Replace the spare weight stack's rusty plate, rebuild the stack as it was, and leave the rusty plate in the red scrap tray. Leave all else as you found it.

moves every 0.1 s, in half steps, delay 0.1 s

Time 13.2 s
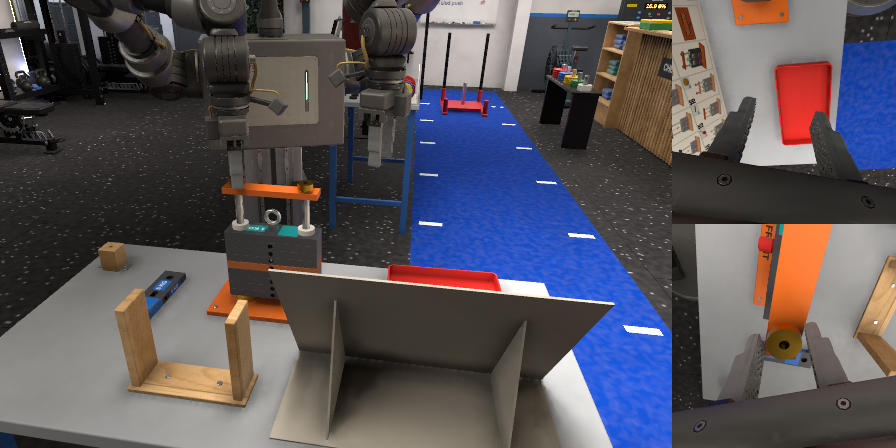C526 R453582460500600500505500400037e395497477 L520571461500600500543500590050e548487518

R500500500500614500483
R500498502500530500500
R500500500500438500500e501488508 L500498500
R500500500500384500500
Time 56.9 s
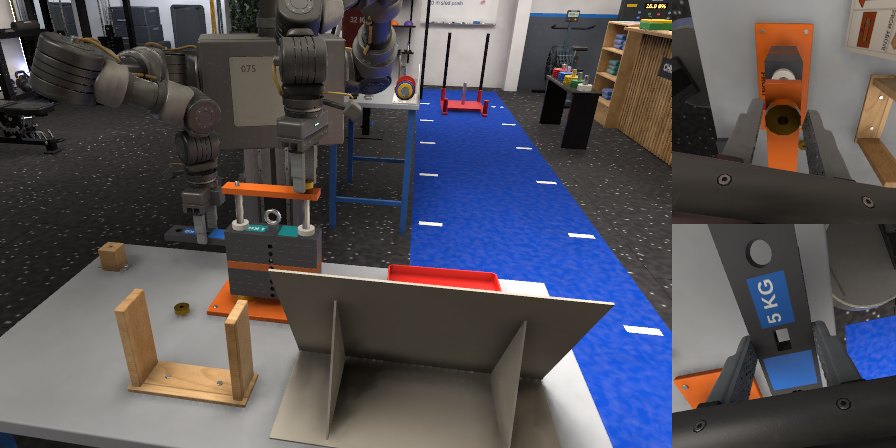C526 R426631496500600500515500599050e384533463 L486582455500600500444500417037e520492508

L500498500500630500500e502500500
L500500500500630500500e502502498
L500500502500630500500e500500502
L500500502500628500500e500498502
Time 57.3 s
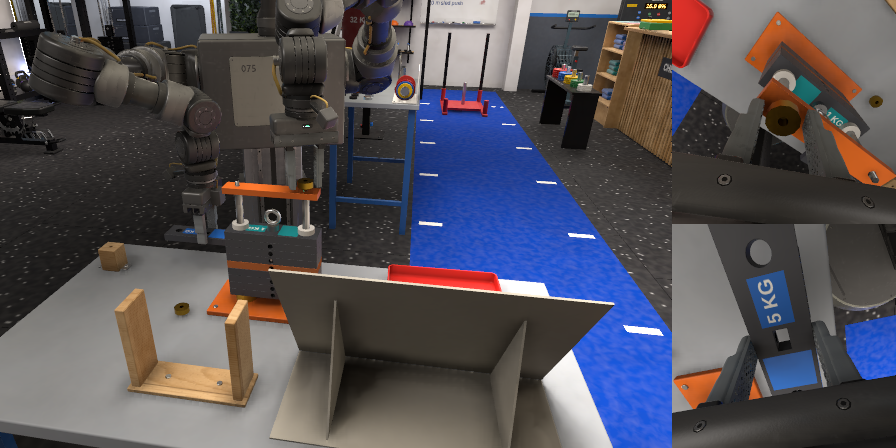C526 R426631497500600500515500599050e384533463 L486582455500600500400500493037e520492508

L502498502500628500500e500498502
L502498502500630500500e502498500
L502498502500630500500e502500500
L500498500500630500500e502502498
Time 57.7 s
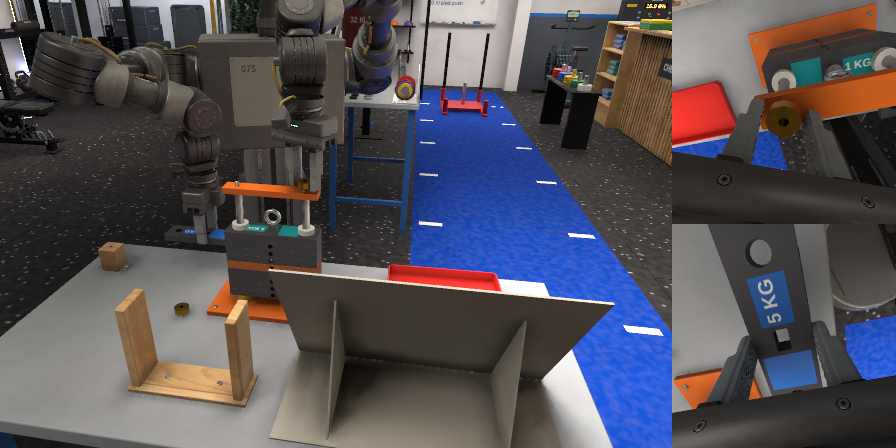C526 R426630497500600500515500599050e384533463 L486582455500600500432500573037e520492508

L500500500500630500500e500500500
L500500502500630500500e500498502
L500500502500628500500e500498502
L502498502500612500488e502502498
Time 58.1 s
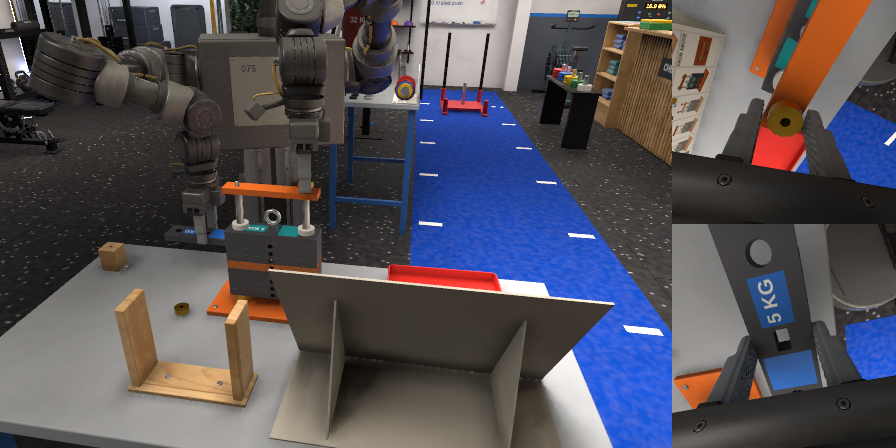C526 R426631496500600500515500599050e384533463 L486582455500600500515500599037e520492508

L502498502500530500500
L502500502500438500500
L500500502500382500500
L500500500500370500500
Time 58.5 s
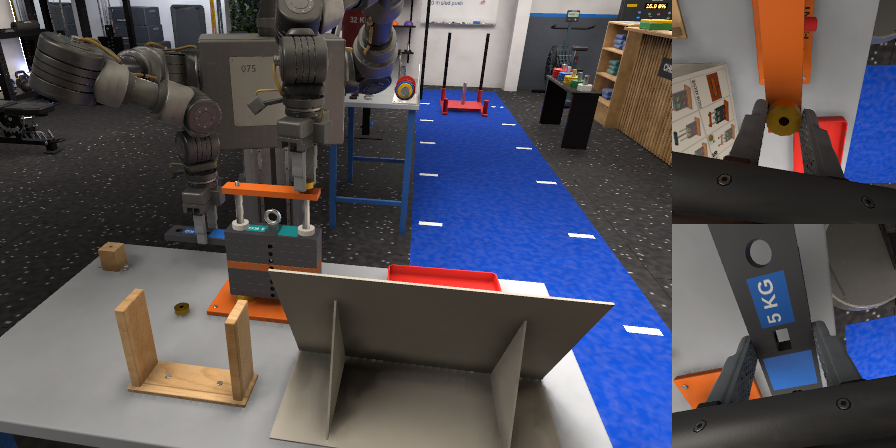C526 R426630497500600500515500599050e384533463 L486582455500600500530500595030e521493507

L500500500500370502500
L500500500500370502495
L500500500500368500500e510522487
L500500500500368500500e505514493
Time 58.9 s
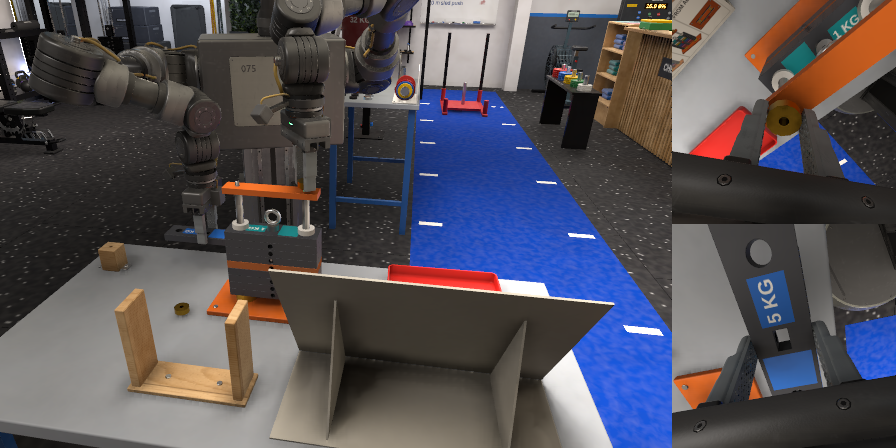C526 R426630497500600500515500599050e384533463 L486582455500600500435500576029e525500503

L500500500500370500500e502504498
L500500500500372500500e500500500
L500500500500370500500e500498502
L500500500500370500500e500500500
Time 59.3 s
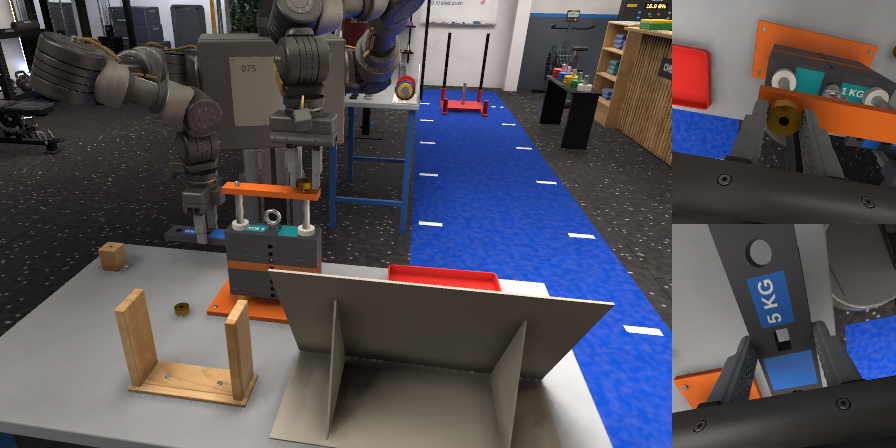C526 R426630497500600500515500599050e384533463 L486582455500600500400500496029e525500503

L500500500500368500500e500500500
L500500500500370500500e500500500
L500500500500372500500e500502500
L500500500500370500500e500502500
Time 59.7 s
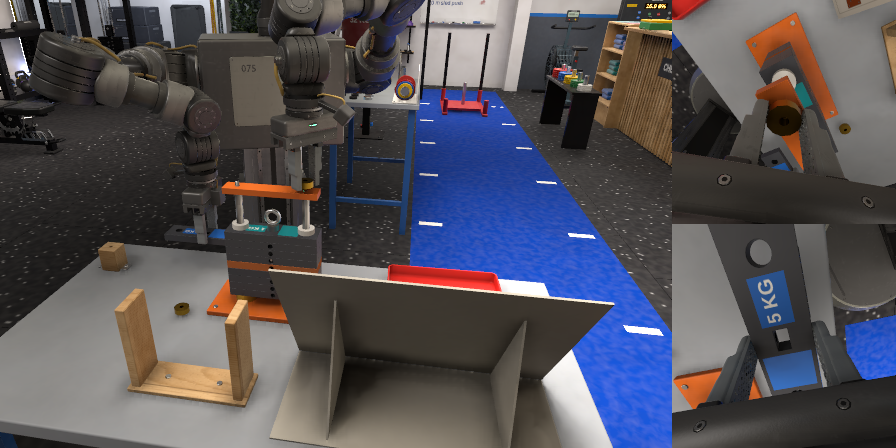C526 R426631497500600500515500599050e384533463 L486582455500600500441500419029e525500503

L500500500500370500500e500500500
L500500500500372500500e498496502
L500500500500370500500e500500500
L500500500500370500500e500500500
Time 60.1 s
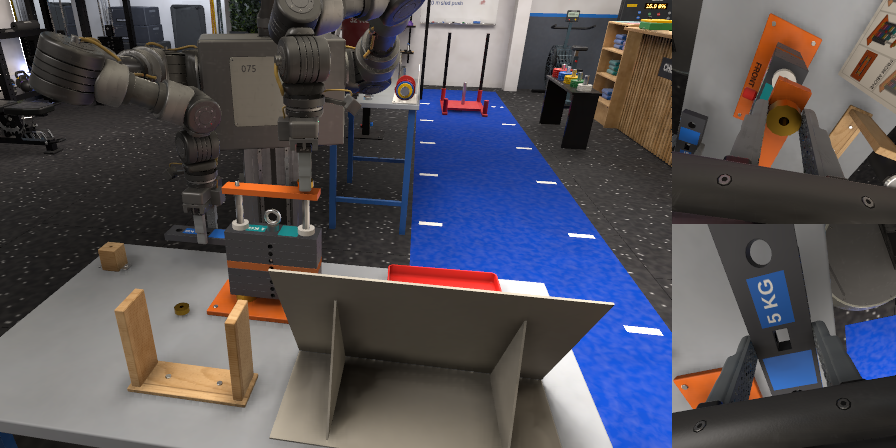C526 R426630497500600500515500599050e384533463 L486582455500600500515500401029e525500503

L500500500500368500500e500500500
L500498500500370500500
L500496500500370500500e500504498
L500494500500378500500
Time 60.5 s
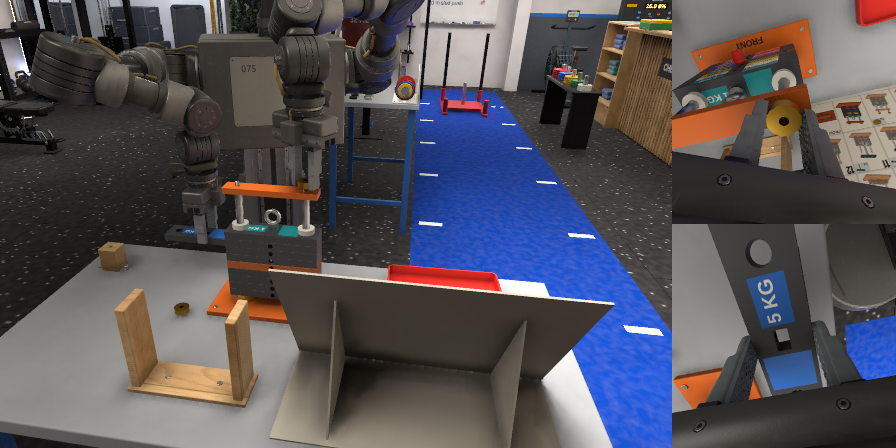C526 R426630497500600500515500599050e384533463 L486581455500600500592500461029e526501503

L500494500500420500500
L500496500500466500500
hold
L500500502498500500500
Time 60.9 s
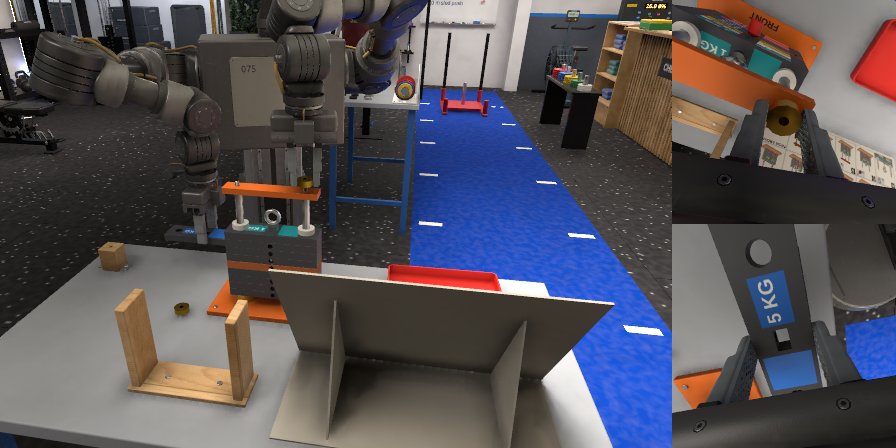C526 R426630497500600500515500599050e384533463 L486581455500600501600500507029e525502502

hold
hold
hold
hold
hold
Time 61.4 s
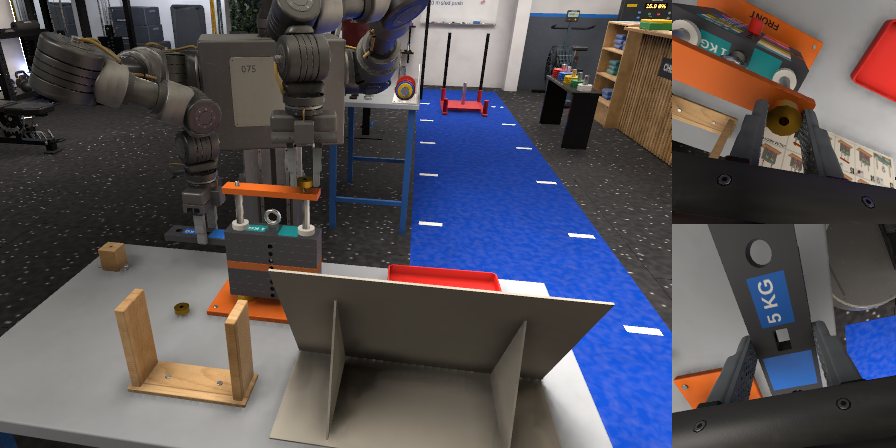C526 R426631496500600500515500599050e384533463 L486581455500600500600500507029e526502502

L500498502
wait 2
R532508498e535508496 L505464509500508500500e500470518
R565524491e567522492 L512440519500522500500e504446533
R592534488e589532492 L531472542500552500500e543454533
R600536487e589534498 L551534564500580500500e578484521
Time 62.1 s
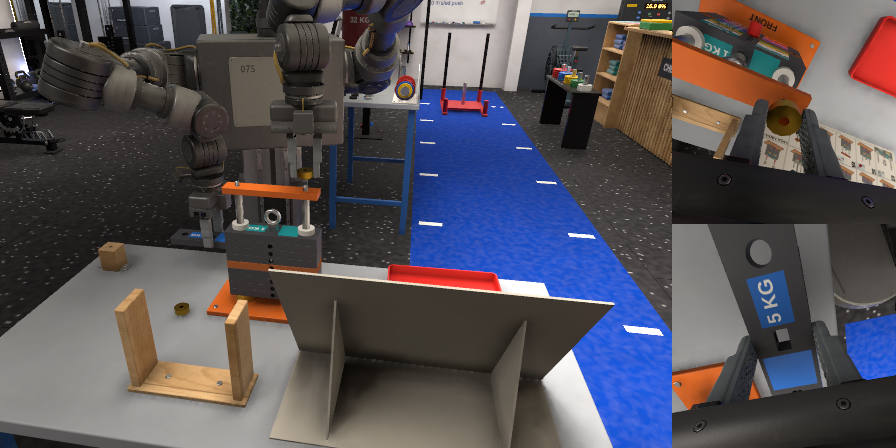C526 R433635495500600500515500599050e395537462 L486574457500600500600500496029e528495507

R602538487e586536502 L561576567502598500500e591508510
R594536487e578534505 L562586555502604500500e578518505
R567530492e556528506 L557590529502604500500e557528496
R537522494e534520504 L554588504500602500500e538534488
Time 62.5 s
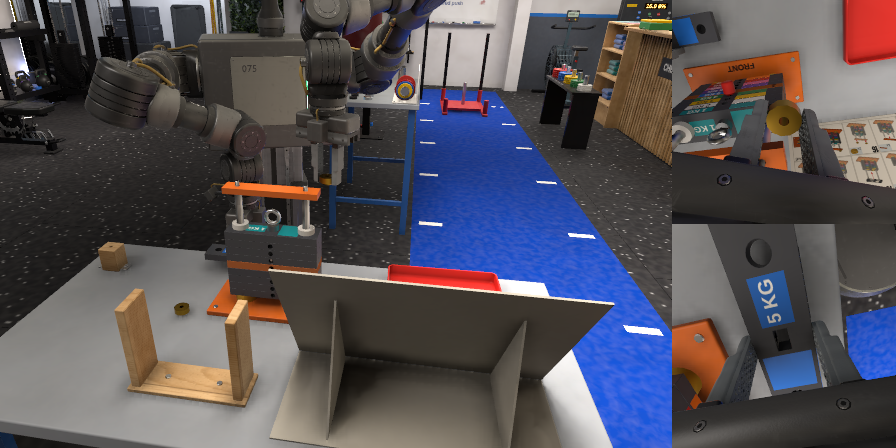C526 R453643493499600500515500599050e410545463 L499588469500600500576500435029e544498508

R514518498e516516502 L553588474500602500500e520542480
R504516498e506514501 L552590452500598500500e514558469
R500508500e502508500 L551600441498590500500e514584461
R500498500e500498500 L543608444498574500500e517602460
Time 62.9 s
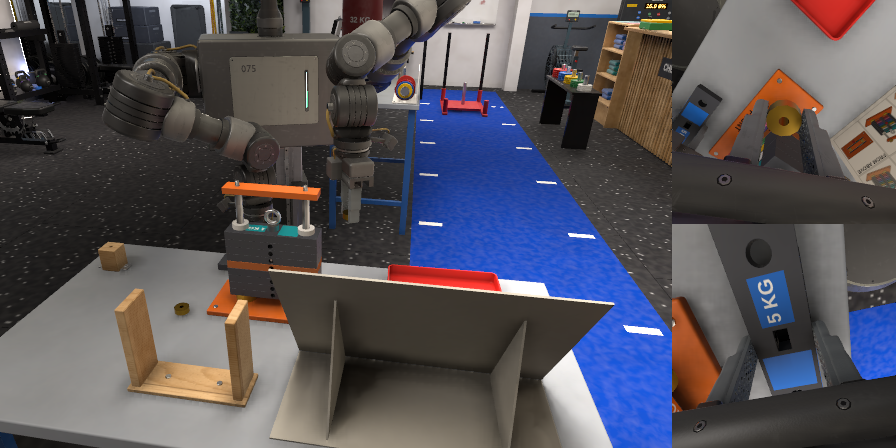C526 R456648492500600500515500599050e412548463 L509607463500600501516501401029e548510502

Re500498500 L531620461498552500500e508606463
L517624478498530500500e506608468
L505618491e499602474
L500604498498504500500e498590482
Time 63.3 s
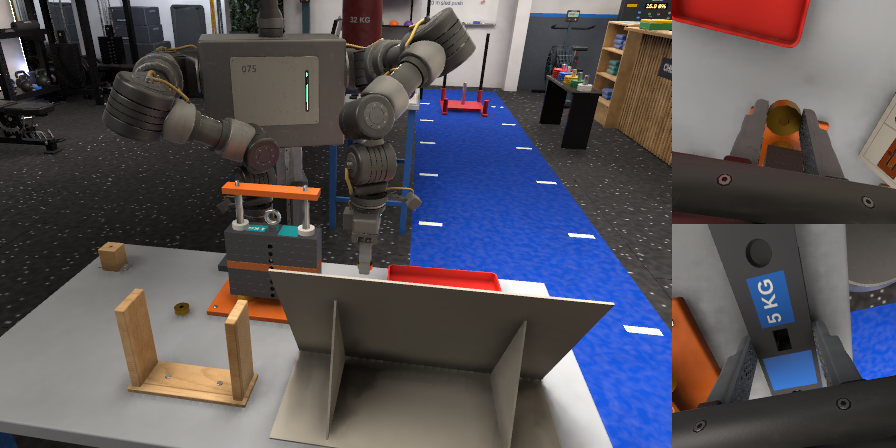C526 R456648492500600500515500599050e412548463 L515631456500600501484501401029e549531495

L498576500e501568490
L498552502e501554494
L500532500e504540498
L500524502e500524498
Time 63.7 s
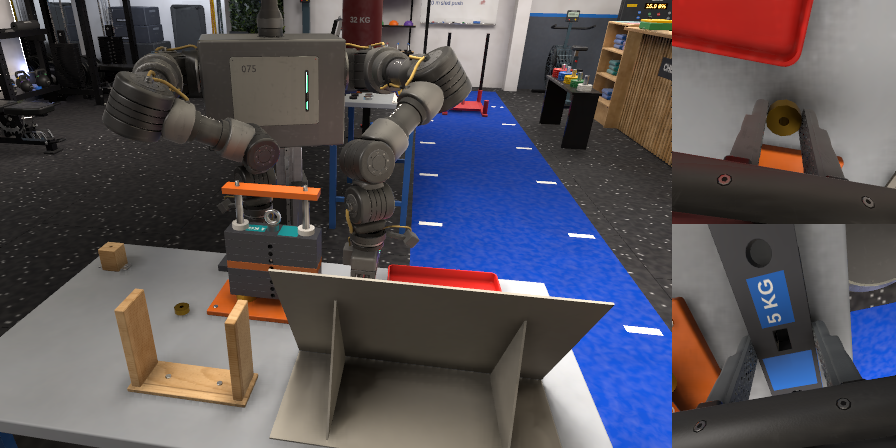C526 R456648492500600500515500599050e412548463 L515645455500600500483500402029e549541494

L500514502e496514500
R500498500500500500500
hold
hold
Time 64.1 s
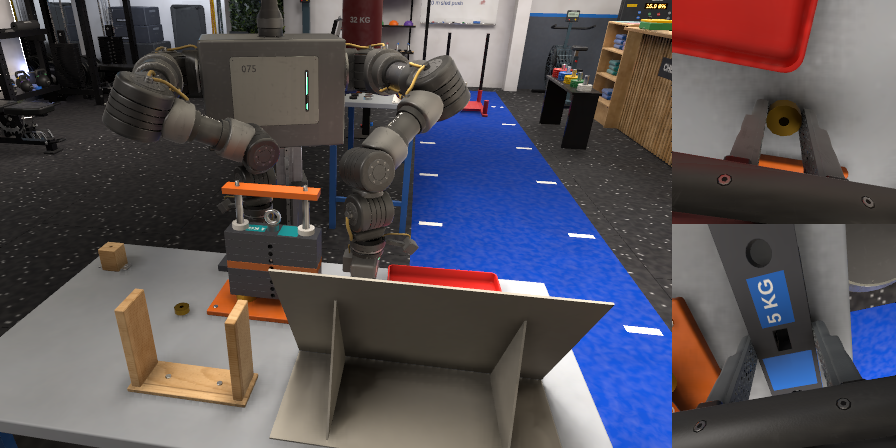C526 R456648492500600500515500599050e412549463 L515648455500600500483500401029e549544494

hold
R500502500500500500515 L500500500500500500514
hold
R500500500 L500498500
R500492500
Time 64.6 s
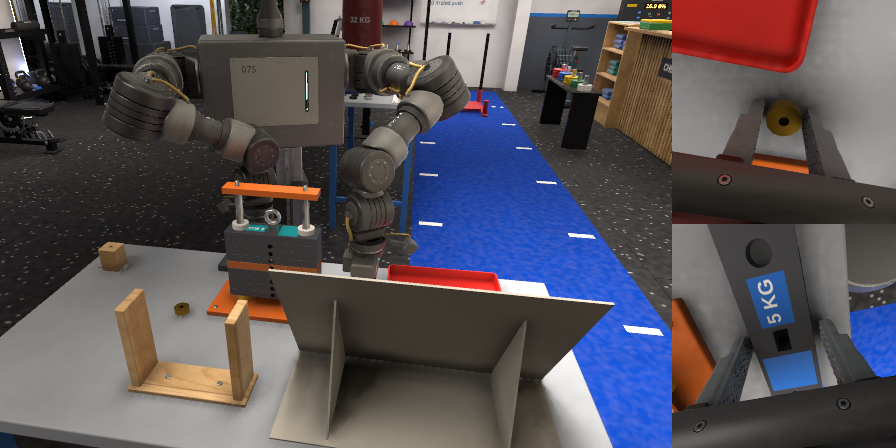C526 R456648492500600500515500599065e412549463 L515648455500600500483500401043e549544494

R500460500e496460500
R502422500e492428501
R508388499500508500500e491402507 L500498502
R520378500500522500486e500398516
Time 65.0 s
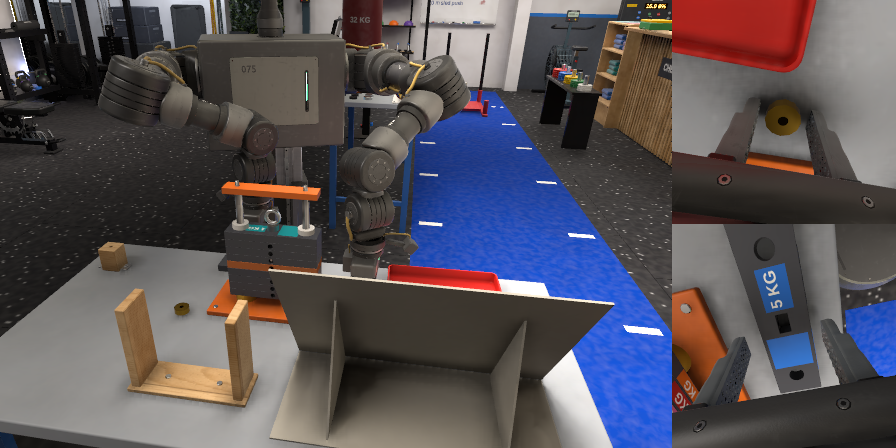C526 R456635492500600500517500599065e411537464 L515648455500600500483500401043e549544494

R545380497500548500500e514402522
R569394494502572500500e535420528
R580408487502590500500
R576424483500598500500e543440531
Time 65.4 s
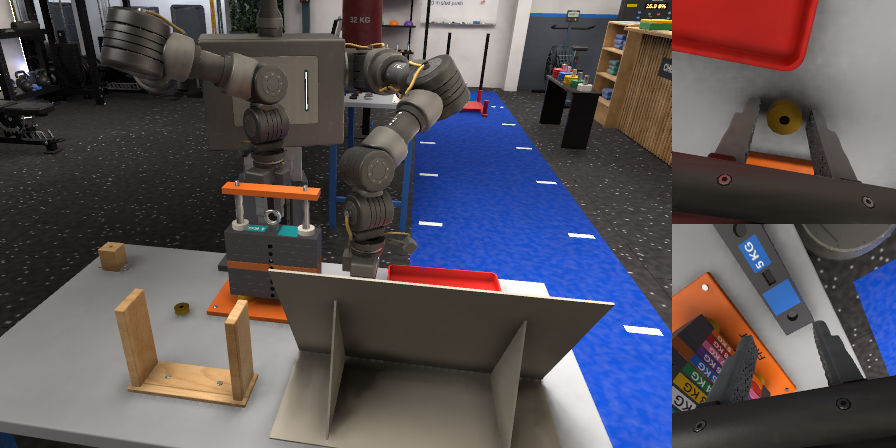C526 R468613491500600500557500582051e416520469 L515648456500600500483500401043e549544494

R555430474500604500500e529440531
R532430467500606500500e507446525
R509428459500604500500e485444522
R491430453500602500500e472446519
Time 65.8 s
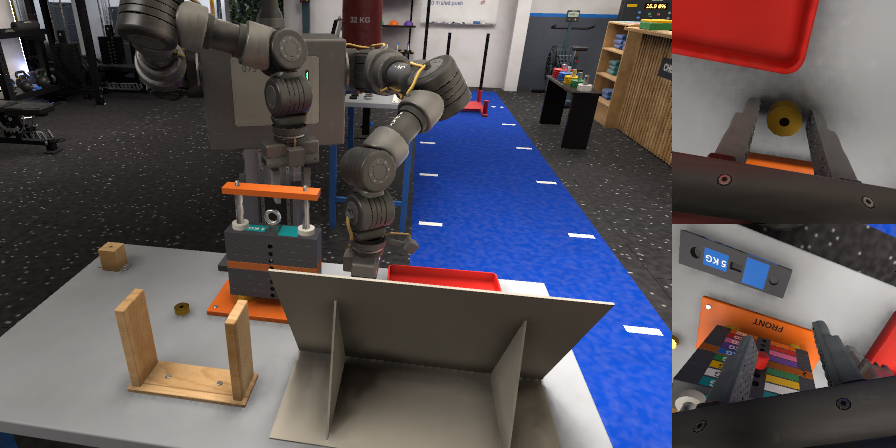C526 R476598485500600500597500523051e418508474 L515648456500600500483500401043e549544494

R484430450500602500500e468454516
R483430452500604500500e470452519
R485430452500604500500e475452523
R485430452500604500500e481450528
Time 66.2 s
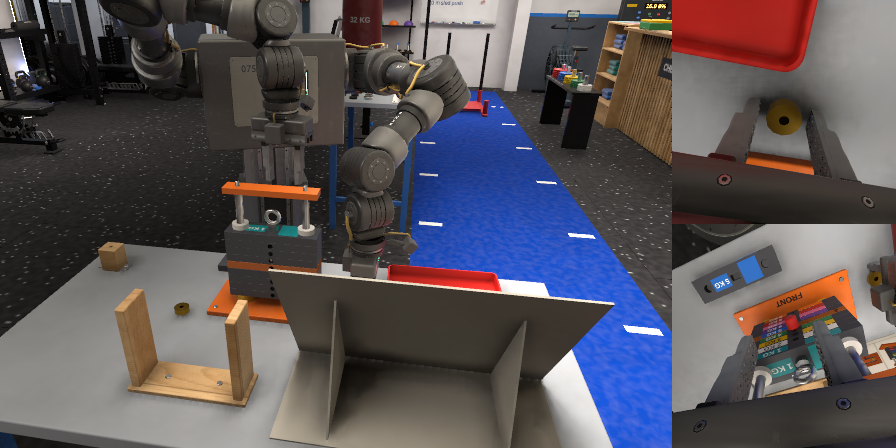C526 R473584474500600500588500453051e412498478 L515648455500600500483500401043e549544494

R485430452500604500500e486452531
R484432450500604500500e490456531
R484440450500604500500e497462530
R483458452500602500500e500480516
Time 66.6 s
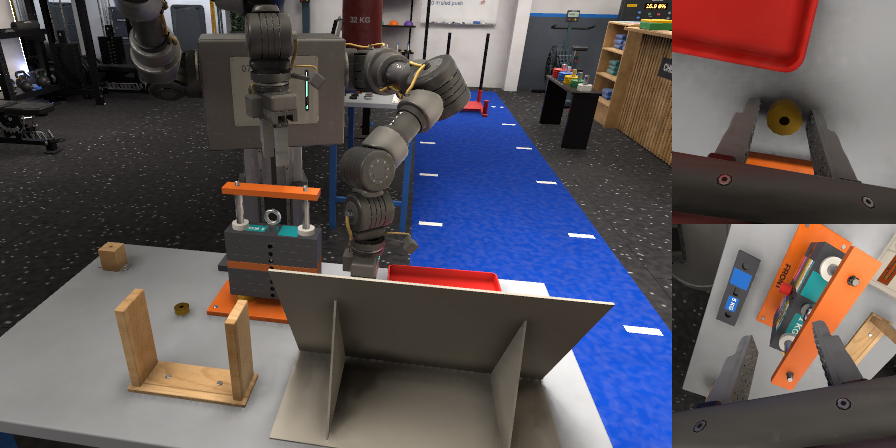C526 R470571464501600500535500406051e410490484 L515648456500600500483500401043e549544494

R487508458500586502500e501514488
R490556467500568502500e498544466
R494578479500540500500e498552462
R497570490498518500500
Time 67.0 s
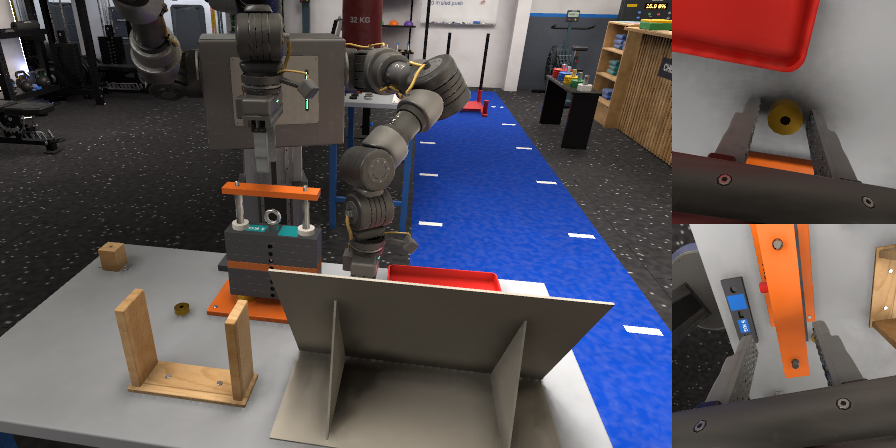C526 R468578458500600501487501401051e410495480 L515648455500600500483500401043e549544494

R500548500498504500500
R502530504
R502516504
R500508500500498500460
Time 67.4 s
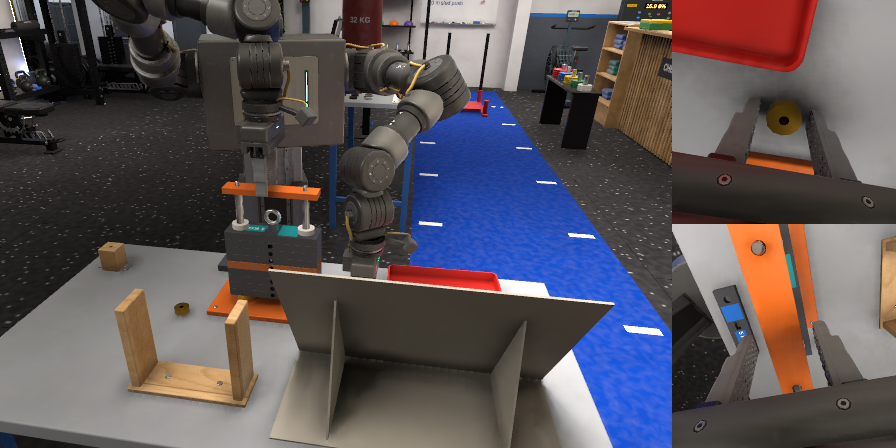C526 R468585458500600500485500401051e410500477 L515648456500600500483500401043e549544494

R500504498500500500460
R500502500500500500460
R500500502500500500460
R500500502500500500467
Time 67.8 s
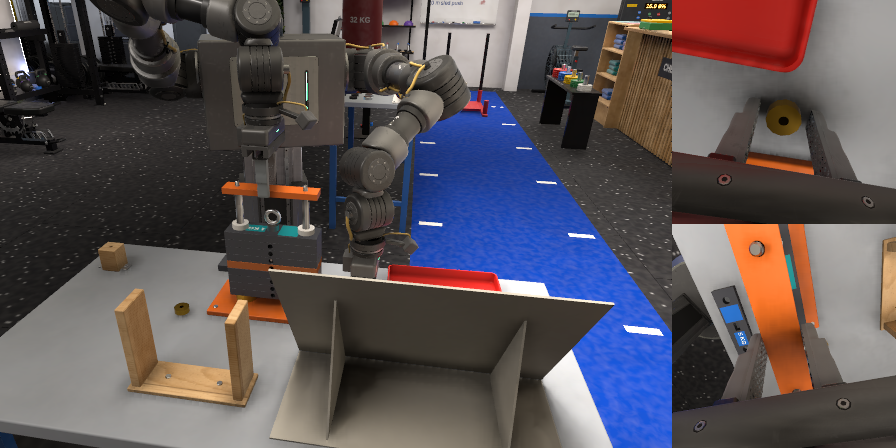C526 R468586457500600500485500401032e410500476 L515648455500600500483500401043e549544494

hold
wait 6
L498500498
hold
L500500500
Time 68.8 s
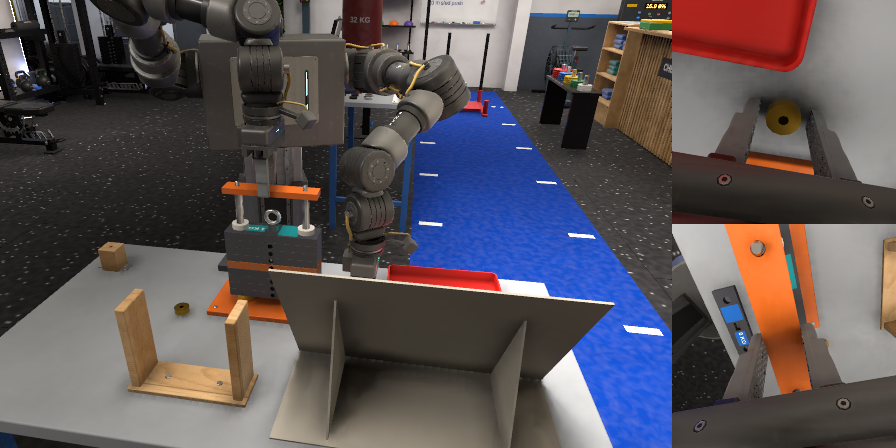C526 R468586458500600500485500401031e410500476 L515648455500600500483500401043e549544494

hold
hold
R500480500 L500460500
R500460500 L500418500
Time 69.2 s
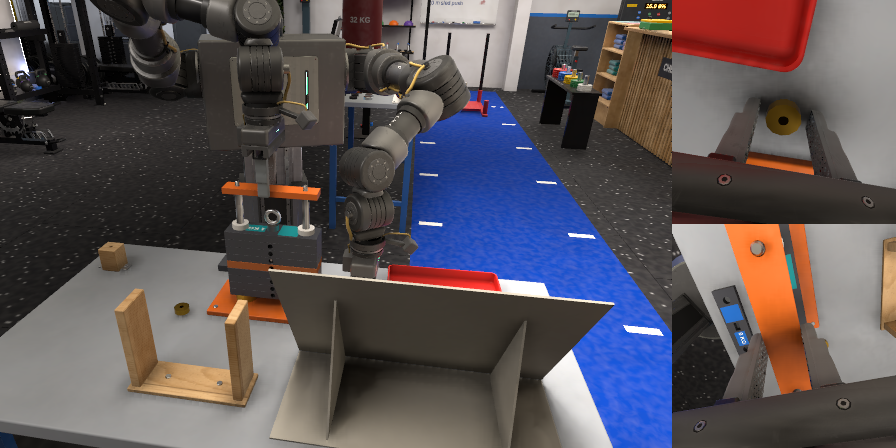C526 R468585457500600500485500401031e410500477 L515646455500600500483500401043e550543494

R498436502 L500382500
R491426507e492452531 L499372508500502498496
R465430524e463438538 L497374526498510500500
R435446543e428444534 L494386550496524500500
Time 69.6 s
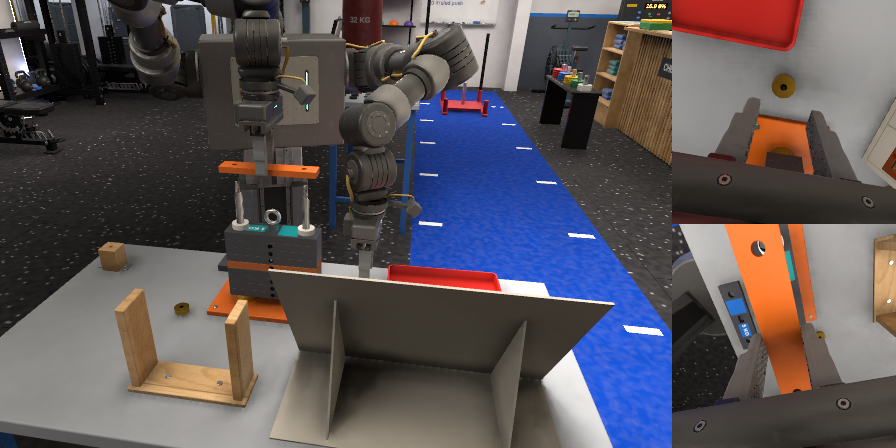C526 R465572459500600500485500401031e407491482 L515622457500600499480499402042e553526498

R407488558e396472514 L486424585494548499500
R396528563e388504495 L472462606490568499500
R387554556e385522489 L442488588486588496500
R386558543e388528493 L412496550483596494500
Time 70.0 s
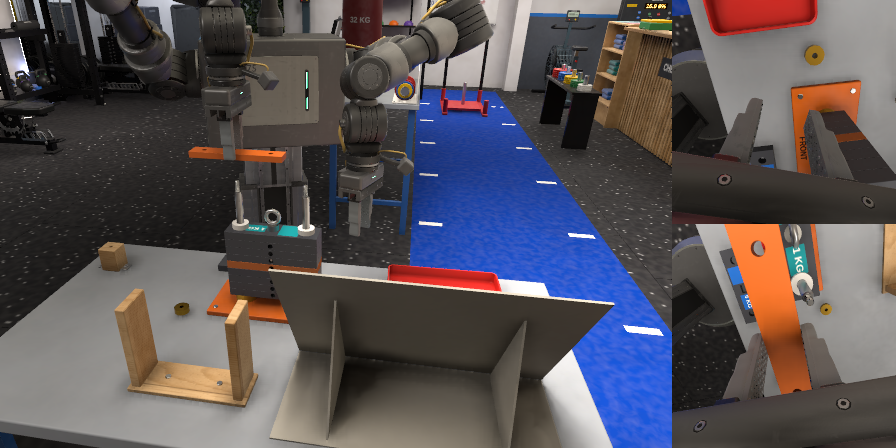C526 R445575471500600499485499401031e385489483 L509611474499600491441492420039e559514504

R382560531e390534498 L387498517481602490500
R377560520e389540502 L375496500481602488500
R378562510e393548504 L372494494480600484500
R385568503e399556507 L378498490480594482500
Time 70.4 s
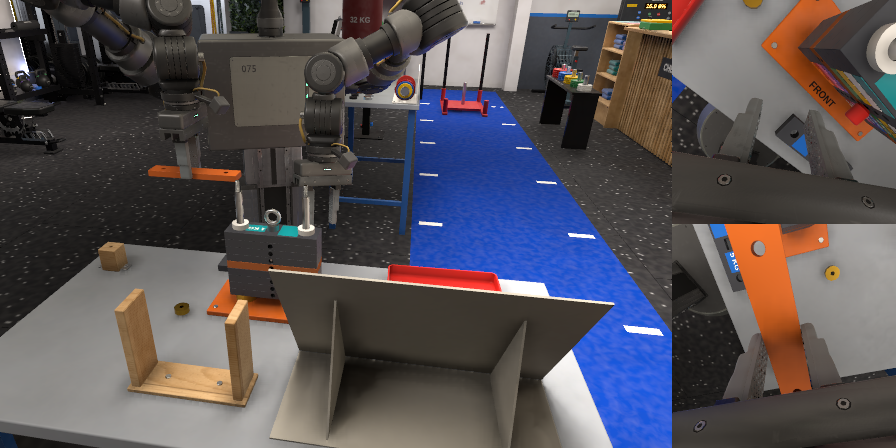C526 R422587475500600500485500401031e363497483 L486610476497598479403493478039e539510499

R403586499e416574494 L408512479483572486500
R424604497 L441526467491546491500
R454618497 L474538461496520496500
R478628498 L492540465
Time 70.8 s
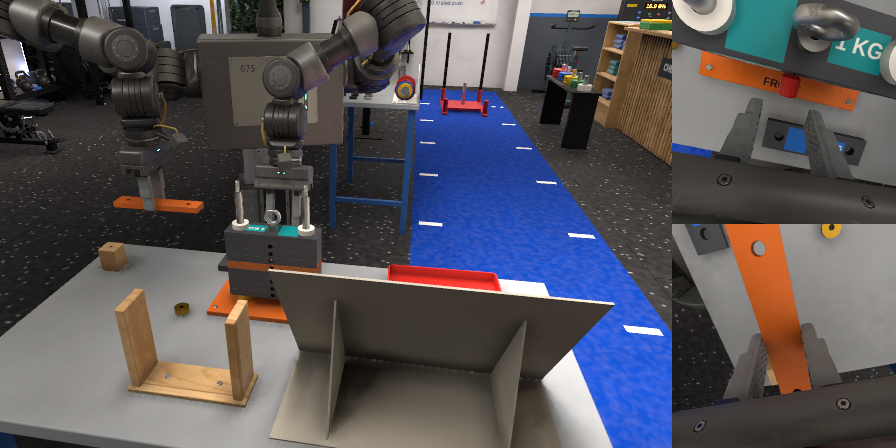C526 R405607475500600500485500401031e350514480 L471615470497596473401501515039e524514496

R494632499 L500534478
R500632502e516594462 L501524490
R502620502e516594470 L500512496
R502608502 L500506498500500502476
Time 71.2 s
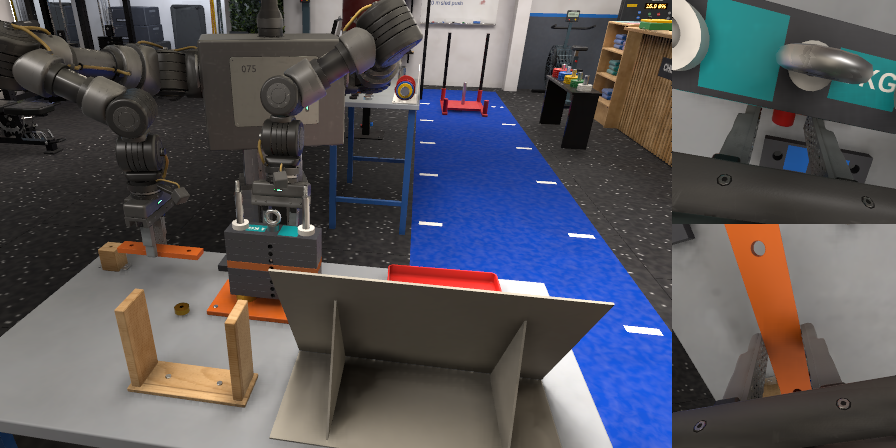C526 R404634475500600500485500401031e352533473 L471620467496596473401500515039e523518495

R502580500
R502554498 L500502500
R502532498
R502524502 L500500502
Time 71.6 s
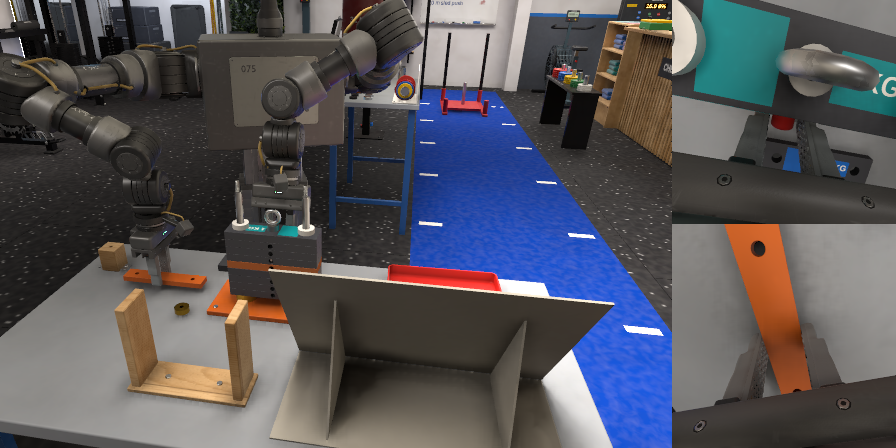C526 R404647474500600500485500401031e354544471 L471621466495596473401500515019e524519494

R502512502
hold
L500500500500500500496
hold
R500502498
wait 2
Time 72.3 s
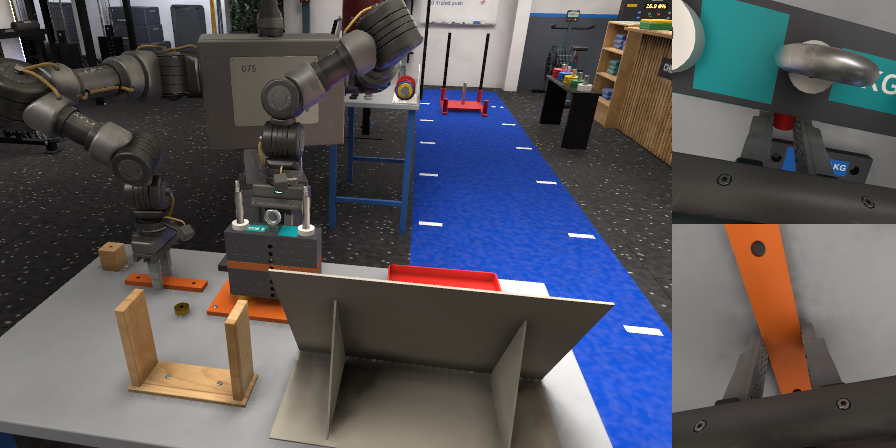C526 R404648475500600500485500401031e354545470 L471621467496596473401500515019e524519494

R500502500500500500515 L504498515504500498500
R500500500 L506498533506500499500
L508498553e501482506
R502490500 L511498566e501482506
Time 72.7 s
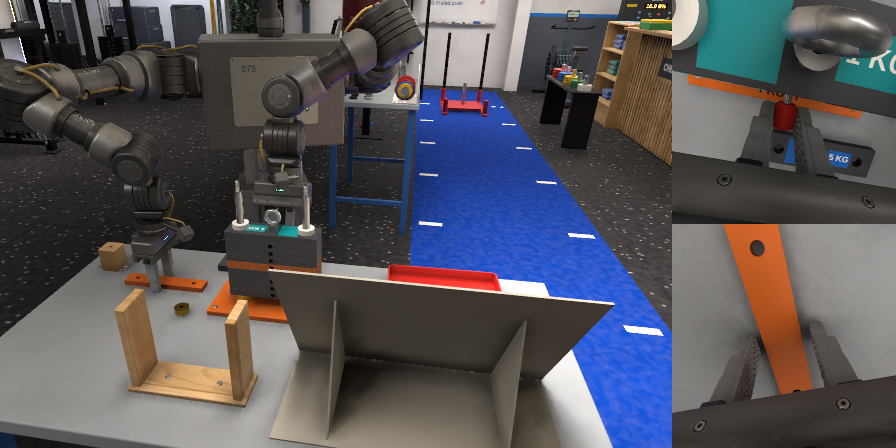C526 R404649474500600500485500401046e354545470 L472620472496597475401500515019e524517495

R502456500 L516500572
R504420500 L524500569502500498500
R512390497e499414512 L558504557504500498500
R525374493500500500524e511402513 L592508543
